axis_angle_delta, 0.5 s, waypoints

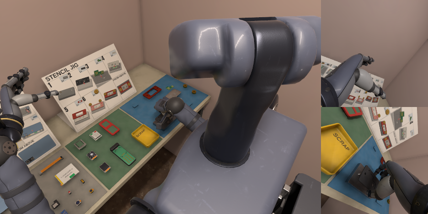R 450 -355 50, 0 -44 -90, 100 -2 1, 33, tips 15 13 125, 15 77 126, 6 45 62, -10 42 56, -22 42 51. L 587 74 441, 18 -98 -9, -95 -15 -29, 96, tips 15 12 123, 21 -106 124, 4 -106 125, -13 -107 122, -28 -104 102. Base. Camera -1 225 824, 46 -55 -70, -77 -64 0

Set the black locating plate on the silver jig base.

right position: 0.0 0.0 -0.5; gripper: 1.8; thumb: 0.1 1.3 -0.1; index: 0.1 -1.2 -0.2; middle: 0.0 0.0 0.0; ring: 0.0 0.0 0.0; little: 0.0 0.0 0.0
left position: 0.0 0.0 0.0
base: 0.0 0.0 0.0
